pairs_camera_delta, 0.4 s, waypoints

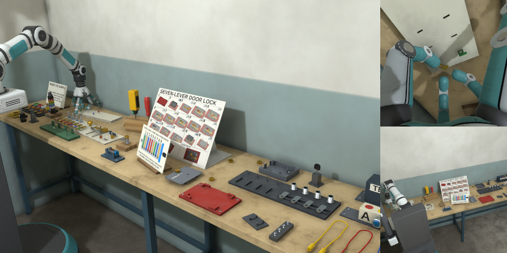R -676 -112 2471, 4 94 35, -89 -12 43, 29, tips 0 -22 131, 112 -36 130, 13 18 132, -13 18 132, -109 -35 133. Base. Camera 750, -5 -94 -35

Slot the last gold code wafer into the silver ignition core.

position x=+1 y=+0 z=+1 rotation rx=-0.4 ry=-14.1 rz=-5.1 grip=-1 thumb thumb_x=+0 thumb_y=+0 thumb_z=+1 index index_x=+1 index_y=+0 index_z=-1 middle middle_x=-1 middle_y=-1 middle_z=+0 ring ring_x=-1 ring_y=+0 ring_z=+0 little little_x=-4 little_y=-1 little_z=-4
